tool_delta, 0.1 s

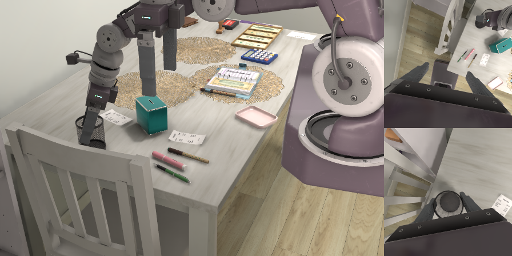R -266 619 1043, -34 94 -4, -12 0 99, 68. L -59 373 831, 0 100 0, 27 0 96, 110. Camera 676, 0 51 86, 100 0 0

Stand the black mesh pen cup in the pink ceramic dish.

R500500497500500500495 L500500500500500500500
